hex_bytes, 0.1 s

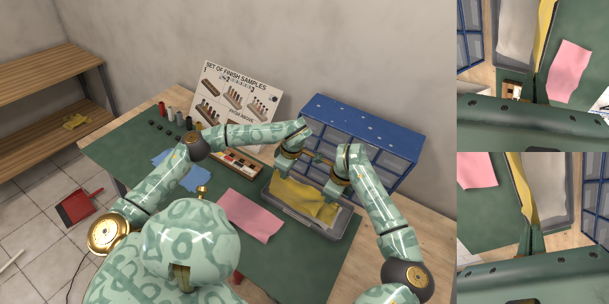R 354 705 486, 5 100 7, 61 -9 79, 2. L 225 704 580, 6 100 7, -61 9 -79, 2. Base. Camera 884, 3 72 69, 100 -5 0

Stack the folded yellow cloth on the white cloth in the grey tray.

7EA82585E7E97F6801FFF81C7D286481680B7FFF4A800800800
